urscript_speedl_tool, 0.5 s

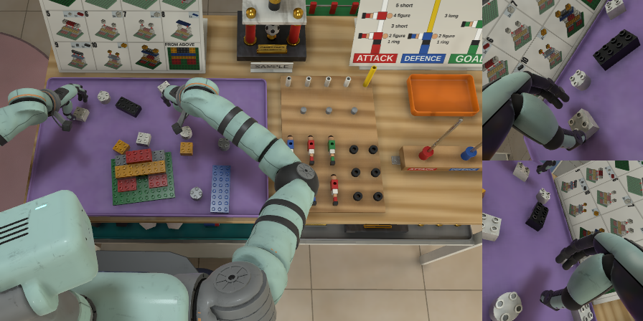R -164 1077 543, 0 100 0, -69 0 73, 41, tips 12 12 104, 20 66 105, 5 66 105. L -431 1092 553, 0 100 0, -30 0 -95, 44, tips 13 -11 104, 20 -68 105, 5 -68 105. Base. Camera 1949, 0 94 35, 100 0 0

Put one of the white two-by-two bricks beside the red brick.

speedl(in_tool([-0.116, 0.022, 0.017, 0.00, 0.00, 0.73]), a=5) # right
rq_move(123) # right
set_thumb([0.000, 0.000, 0.000]) # right
set_index([0.000, 0.000, 0.000]) # right
set_middle([0.000, 0.000, 0.000]) # right
speedl(in_tool([0.000, 0.000, 0.000, 0.00, 0.00, 0.00]), a=5) # left
rq_move(116) # left
set_thumb([0.000, 0.000, 0.000]) # left
set_index([0.000, 0.000, 0.000]) # left
set_middle([0.000, 0.000, 0.000]) # left
set_base([0.000, 0.000, 0.000])
